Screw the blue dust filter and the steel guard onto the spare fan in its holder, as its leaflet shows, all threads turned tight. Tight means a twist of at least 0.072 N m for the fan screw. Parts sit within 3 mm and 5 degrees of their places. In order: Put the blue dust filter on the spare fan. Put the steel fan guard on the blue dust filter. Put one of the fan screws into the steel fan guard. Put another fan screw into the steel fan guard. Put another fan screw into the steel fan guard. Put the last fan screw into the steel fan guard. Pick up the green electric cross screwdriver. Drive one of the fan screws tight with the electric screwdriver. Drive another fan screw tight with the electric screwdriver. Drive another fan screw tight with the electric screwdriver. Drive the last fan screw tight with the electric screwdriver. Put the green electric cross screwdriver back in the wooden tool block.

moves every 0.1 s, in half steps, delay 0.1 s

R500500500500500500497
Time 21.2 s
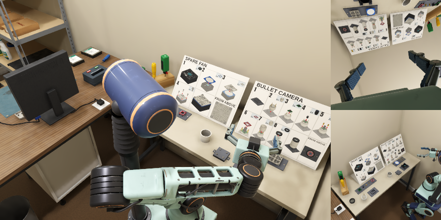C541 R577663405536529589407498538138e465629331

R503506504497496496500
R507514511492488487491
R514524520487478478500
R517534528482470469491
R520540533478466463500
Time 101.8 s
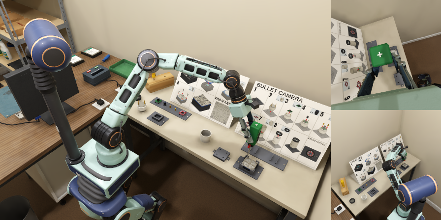C541 R594705442540586469438500422041e481634483

hold
hold
R500508498502504500500
R500502498502500500500
R498500498502494500500
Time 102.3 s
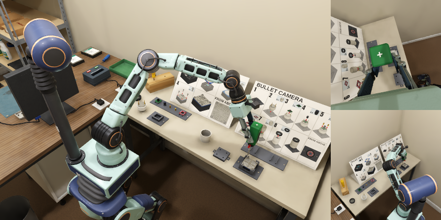C541 R594705442540587470439500421041e481633483

R498494498500488500500
R498478500
R496458503500496500500
R476454527502496500500
R457458551500494500500
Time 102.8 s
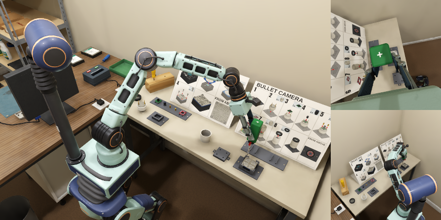C541 R593699442541587473444500417041e479630480

R443464565498492500500
R436468573500490500500e423474517
R434472576500490500500
R434476578500488500500
R433480580500486502500
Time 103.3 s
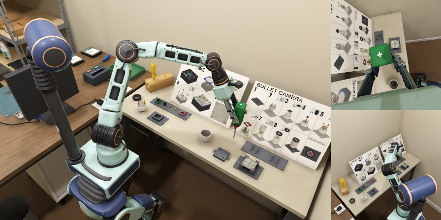C541 R576691462545586477452501412041e460622483

R434486578500484502500
R435492581500484502500
R435494583500482500500e436490498
R435498583500480500500
R435500583500480502500
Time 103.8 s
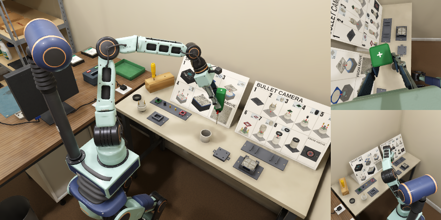C541 R558688484548586484467501405041e440617482

R437498581500482502500
R437498581500482500500
R435498583500480500500
R435500583500480502500
R435500583500480502500
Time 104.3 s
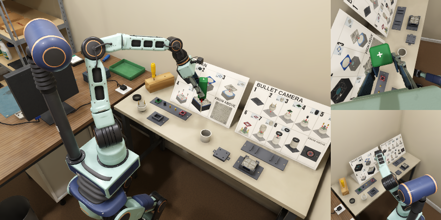C541 R540688506550586493485501401041e425616479

R435498581500480500500
R435498583500480500500
R437498581500480500500
R437498581502480500500e473508503
R435498581502480500500
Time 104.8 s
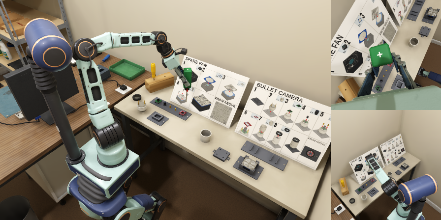C541 R524688527550586501503500400041e416617478

R435498581500480500500
R435498583500480502500
R437498585500480500500
R439500585500480500500
R445500588502480500500
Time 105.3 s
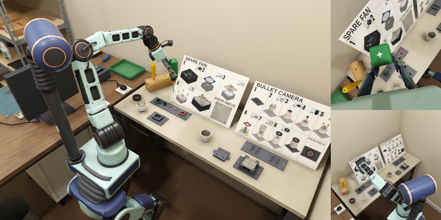C541 R504688552549587512523500403041e410620480

R456498591502482500500
R468498597502482500500
R475500602502482500500
R485500603502484500500
R495500602502486500500
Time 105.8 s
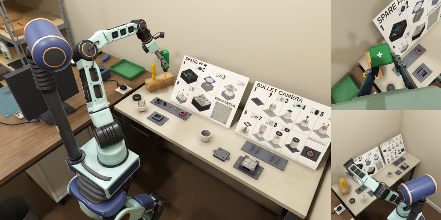C541 R494688578545587519539500408041e412626490

R501500603502486498500e540552568
R503502601502486498500e544558564
R501510585502488500500
R502518561502492500500
R502518532
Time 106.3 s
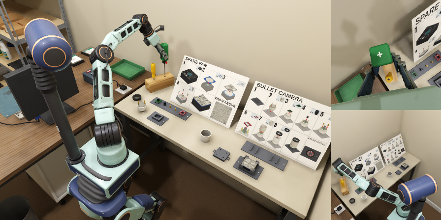C541 R494691604543587524549500413041e424641508

R502516512502498498500
R502508502
hold
hold
hold
hold
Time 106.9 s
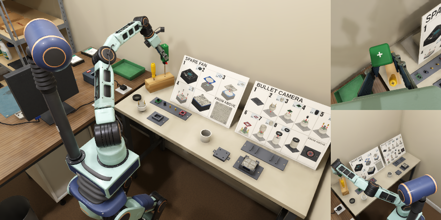C541 R494694607543587525551500414041e426644511

hold
R500498498
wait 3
R500508498
R501518496
R500524498
R500528500
